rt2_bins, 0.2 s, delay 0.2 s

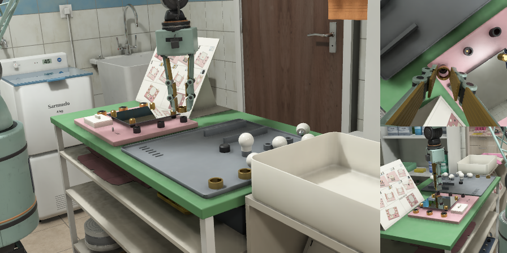R 595 -266 83, -1 -1 -100, -71 70 0, 33. Base. Camera -170 -1557 430, 50 82 -27, 84 -54 -7

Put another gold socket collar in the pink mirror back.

0 128 128 127 128 128 128 219 128 128 128
